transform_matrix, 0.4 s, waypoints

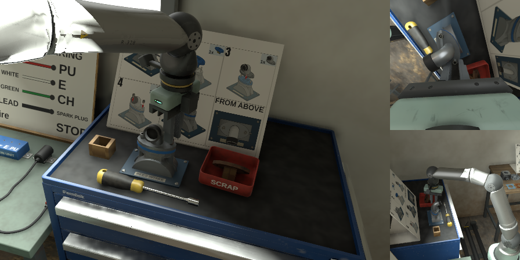R 461 -311 109, 0 0 -100, 94 -35 0, 17. Camera -94 -447 522, 81 13 -57, 23 -97 11
matrix: 0.353 0.936 -0.001 0.461 0.936 -0.353 0.000 -0.311 0.000 -0.001 -1.000 0.109; gripper: 0.017

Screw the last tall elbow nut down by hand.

matrix: -0.494 0.870 -0.003 0.462 0.870 0.494 -0.002 -0.309 0.000 -0.003 -1.000 0.101
